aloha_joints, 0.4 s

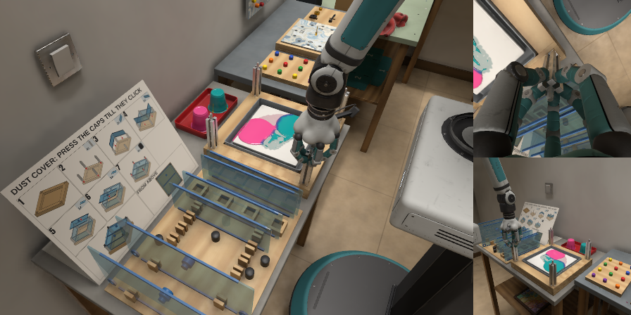R joints -4 17 145 -5 17 -79, 366 15 137, 1 -3 -100, 4 100 -3, 16, tips 0 -19 146, 17 -5 145, 7 12 144, -7 13 144, -15 -4 146. Torso joints 781. Base. Camera 239 626 777, 33 -59 -73, -87 -49 0
[-0.067, 0.298, 2.531, -0.088, 0.301, -1.383, 0.10, 0.000, -0.019, 0.146, 0.017, -0.005, 0.145, 0.007, 0.012, 0.144, -0.007, 0.013, 0.144, -0.015, -0.004, 0.146, 0.781, 0.000, 0.000, 0.000]

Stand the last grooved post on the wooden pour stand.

[-0.069, 0.324, 2.528, -0.095, 0.278, -1.374, 0.16, 0.001, 0.017, 0.117, -0.023, 0.007, 0.107, -0.001, -0.021, 0.119, -0.003, -0.023, 0.118, 0.030, 0.001, 0.102, 0.781, 0.000, 0.000, 0.000]
